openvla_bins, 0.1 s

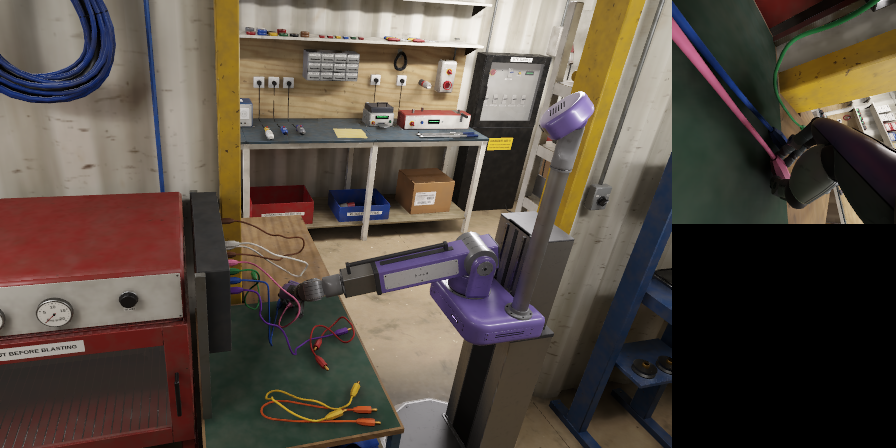R -174 303 1907, 4 53 85, -89 -36 27, 19, tips 13 31 122, 24 65 123, 6 65 123, -8 32 78, -18 32 70. Base. Camera 1157, 8 -89 -45

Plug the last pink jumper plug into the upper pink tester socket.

128 128 128 128 128 128 6 129 136 125 127 125 127 128 124 127 128 128 127 128 127 126 128 128 128
